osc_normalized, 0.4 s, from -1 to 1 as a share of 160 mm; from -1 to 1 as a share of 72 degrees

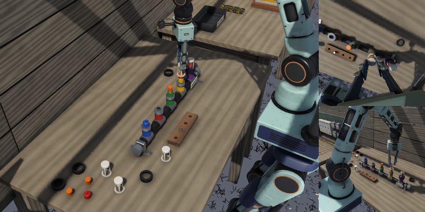R 483 -14 189, 0 0 -100, 71 -71 0, 28. Base. Camera -97 1059 1004, 41 -64 -65, -85 -53 -1

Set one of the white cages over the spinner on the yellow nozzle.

[0.000, 0.000, -0.148, 0.000, 0.000, 0.000, 0.63, 0.000, 0.000, 0.000]
